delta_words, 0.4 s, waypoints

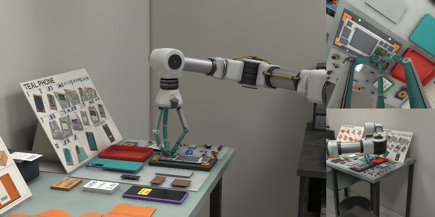R 17 446 1574, -1 100 -2, -95 -1 31, 12, tips 0 -13 199, 8 5 199, -12 6 199. Base. Camera 476, 0 19 98, 100 0 0

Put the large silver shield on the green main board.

R right 1 down 16 tipaway 0 close 12t500508498i489493496m510495497 B500500500
